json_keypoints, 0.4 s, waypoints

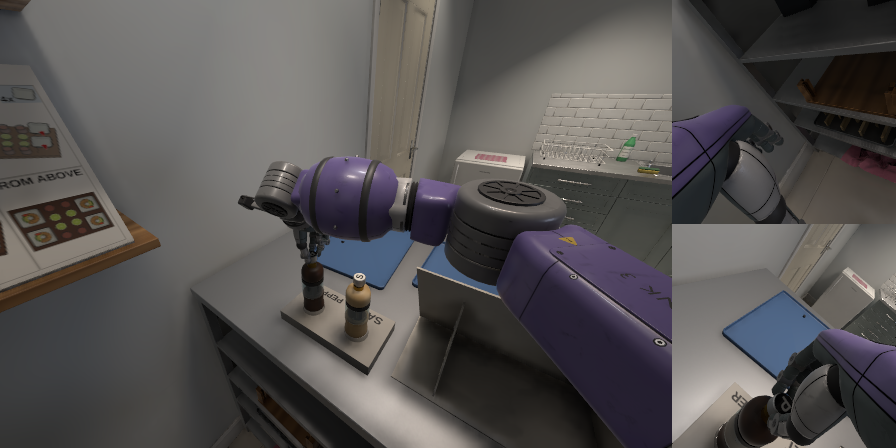R 595 2 1100, 0 1 -100, 87 -49 0, 18, tips 14 30 124, 23 62 125, 6 64 125, -10 43 56. L 303 200 654, 0 -1 -100, -96 -30 0, 96, tips 15 12 123, 21 -106 124, 4 -106 125, -13 -107 122. Base. Head -6 29. Camera 129 -9 1431, 87 -9 -48, -10 -100 0
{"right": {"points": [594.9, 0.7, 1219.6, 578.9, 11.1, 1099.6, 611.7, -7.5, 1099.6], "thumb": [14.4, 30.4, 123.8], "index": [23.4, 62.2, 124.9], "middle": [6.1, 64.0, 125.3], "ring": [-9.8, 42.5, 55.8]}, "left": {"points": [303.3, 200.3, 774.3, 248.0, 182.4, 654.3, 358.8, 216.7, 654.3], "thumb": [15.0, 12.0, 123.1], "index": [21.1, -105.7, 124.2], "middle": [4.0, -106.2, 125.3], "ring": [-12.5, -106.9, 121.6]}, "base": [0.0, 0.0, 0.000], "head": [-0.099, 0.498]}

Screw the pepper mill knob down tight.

{"right": {"points": [594.4, 2.5, 1220.4, 589.1, 12.7, 1100.4, 599.5, -8.2, 1100.4], "thumb": [15.9, 42.1, 120.5], "index": [22.7, 56.9, 122.9], "middle": [5.9, 57.0, 123.0], "ring": [-9.8, 42.2, 56.5]}, "left": {"points": [303.9, 199.6, 774.2, 248.7, 182.0, 654.2, 359.5, 216.4, 654.3], "index": [21.1, -105.6, 124.2]}, "base": [-0.7, 0.0, 0.000], "head": [-0.097, 0.496]}
